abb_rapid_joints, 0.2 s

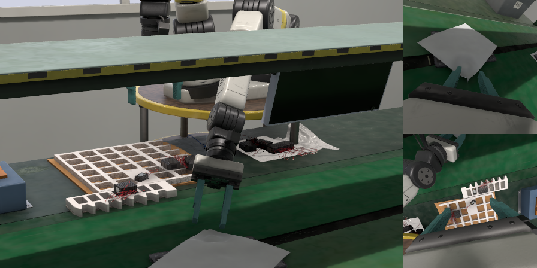R joints 25 10 -16 114 -5 50 -38, 404 -454 255, 0 0 -100, 0 -100 0, 110. L joints -49 78 -6 66 31 -9 -15, 672 -458 39, 58 -51 -64, -54 -82 17, 48. Camera 1810 -1176 618, -82 50 -28, 51 86 2
T_ROB_R: MoveAbsJ [25.0,10.3,-16.3,113.8,-5.2,50.4,-37.8], vmax, fine, tool0;
T_ROB_R: g_MoveTo 110.0;
T_ROB_L: MoveAbsJ [-49.1,77.8,-6.4,66.0,31.4,-8.6,-14.6], vmax, fine, tool0;
T_ROB_L: g_MoveTo 48.3;

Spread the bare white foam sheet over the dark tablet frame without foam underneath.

T_ROB_L: MoveAbsJ [-49.3,76.7,-6.5,67.1,31.5,-8.5,-14.6], vmax, fine, tool0;
